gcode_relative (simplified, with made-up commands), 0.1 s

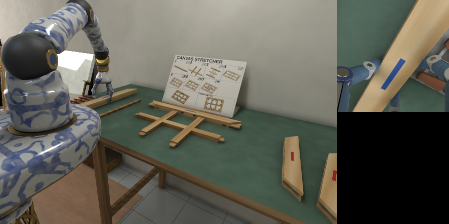R 555 331 35, -1 -1 -100, -1 100 -1, 63, tips 0 -28 148, 38 25 147, -37 26 146. Base. Camera -183 -537 404, 79 48 -38, 53 -85 3

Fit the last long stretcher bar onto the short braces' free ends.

G91 G1 X-3.8 Y-8.9 Z14.1 A-0.1 B0.1 C-2.0 S48.4
